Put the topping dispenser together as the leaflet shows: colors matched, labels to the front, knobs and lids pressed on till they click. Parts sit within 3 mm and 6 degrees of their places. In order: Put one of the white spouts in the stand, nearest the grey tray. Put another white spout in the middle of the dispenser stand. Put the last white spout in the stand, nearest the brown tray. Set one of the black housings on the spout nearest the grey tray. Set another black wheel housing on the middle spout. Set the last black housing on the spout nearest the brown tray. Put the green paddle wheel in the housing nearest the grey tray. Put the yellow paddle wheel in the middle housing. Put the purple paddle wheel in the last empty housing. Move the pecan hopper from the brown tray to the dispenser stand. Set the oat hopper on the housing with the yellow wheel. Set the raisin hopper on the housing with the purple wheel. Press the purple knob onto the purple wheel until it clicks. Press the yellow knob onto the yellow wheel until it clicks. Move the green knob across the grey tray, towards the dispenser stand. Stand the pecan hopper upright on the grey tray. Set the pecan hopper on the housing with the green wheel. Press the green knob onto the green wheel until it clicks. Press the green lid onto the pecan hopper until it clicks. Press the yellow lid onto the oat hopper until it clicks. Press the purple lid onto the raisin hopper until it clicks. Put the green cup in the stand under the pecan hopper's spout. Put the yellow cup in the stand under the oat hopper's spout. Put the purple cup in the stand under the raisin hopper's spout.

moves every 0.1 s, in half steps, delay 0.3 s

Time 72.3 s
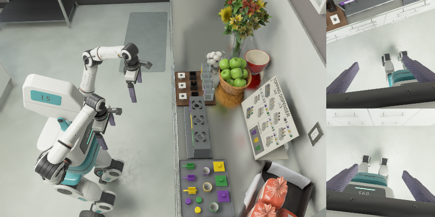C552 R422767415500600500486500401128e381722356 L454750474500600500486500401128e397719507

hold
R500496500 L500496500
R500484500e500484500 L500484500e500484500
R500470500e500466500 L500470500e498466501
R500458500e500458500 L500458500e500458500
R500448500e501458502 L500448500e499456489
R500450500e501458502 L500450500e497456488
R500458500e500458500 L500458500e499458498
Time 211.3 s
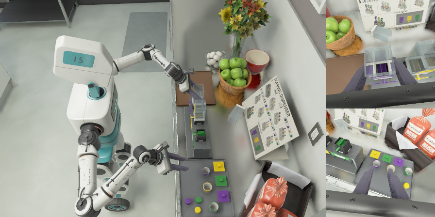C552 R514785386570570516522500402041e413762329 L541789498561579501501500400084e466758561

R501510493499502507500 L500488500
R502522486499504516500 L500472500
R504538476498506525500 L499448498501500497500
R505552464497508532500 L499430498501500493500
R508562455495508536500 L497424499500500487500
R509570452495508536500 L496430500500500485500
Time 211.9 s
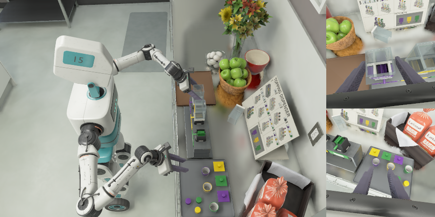C552 R515789384564575514520501402041e417762330 L541784498561579501501500400084e466755560

R509572449495510533500 L496452502500500487500
R509572447495510533500 L496478500500500491500e494488507
R509572447495510536500 L498498501
R509568452495508536500 L500508500
R507560457494508534500 L500510500
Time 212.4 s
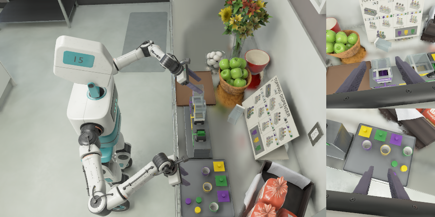C552 R517807371537593507512503401041e429764334 L540768498570572501501500400084e465749560

R505548463495510531500 L500504500
R502532475496508524500
R500520487497504517500
R499508494497502508500 L500500500
hold
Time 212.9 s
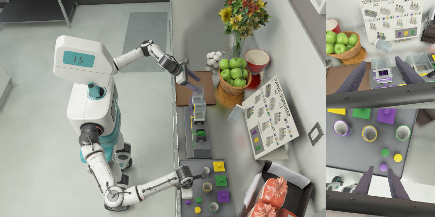C552 R519823359506600501503501400041e443766342 L540769498571571501502500400084e465750561

hold
R500500500500500500500
hold
hold
R500510500 L500500500500500500460
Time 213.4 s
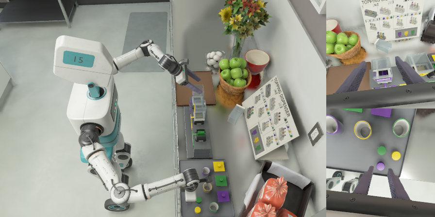C552 R518825358500600500502500400041e445766343 L540769498570571501501500400084e465750561

R499524498
R499542498e499504498
R500552500e497512499
R502544499e500512500
R500532500
